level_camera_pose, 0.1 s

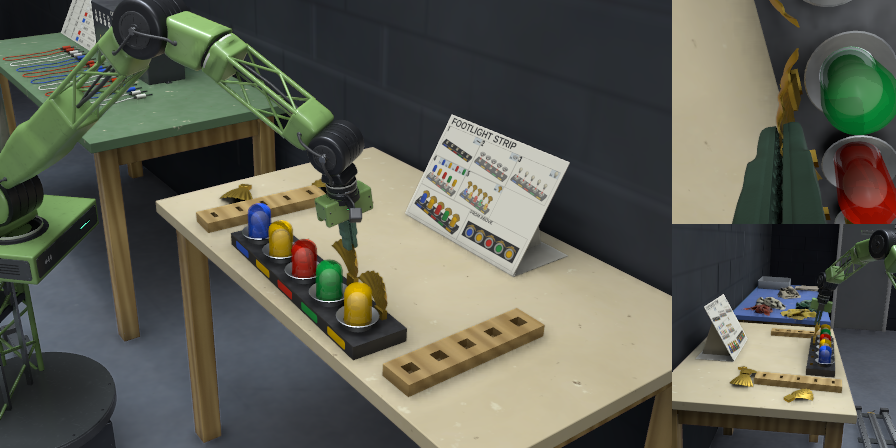R 33 820 1539, 13 99 9, -84 16 -52, 3. Base. Camera 959, 0 44 90, 100 0 0
R508705635513599509416516448003 B500500500

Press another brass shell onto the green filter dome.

R508707635514599509418517446000
